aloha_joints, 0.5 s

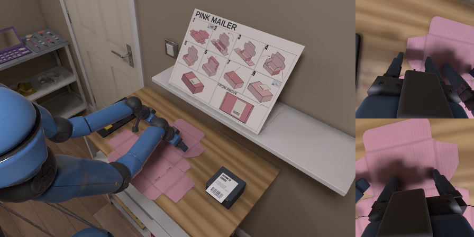R joints -21 26 58 -11 -58 24, 656 -33 870, 47 0 -88, 1 -100 0, 94. L joints -9 21 68 -2 -60 11, 665 127 885, 49 -6 -87, 0 -100 7, 60. Torso joints 779. Base. Camera 86 -590 1808, 52 50 -70, 69 -72 0
[-0.159, 0.370, 1.191, -0.026, -1.042, 0.188, 0.64, -0.366, 0.461, 1.008, -0.194, -1.017, 0.423, 1.00, 0.779, 0.000, 0.000, 0.000]

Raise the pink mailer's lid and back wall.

[-0.142, 0.445, 1.053, -0.013, -0.975, 0.169, 0.64, -0.362, 0.476, 0.946, -0.190, -0.991, 0.429, 1.00, 0.778, 0.000, 0.000, 0.000]
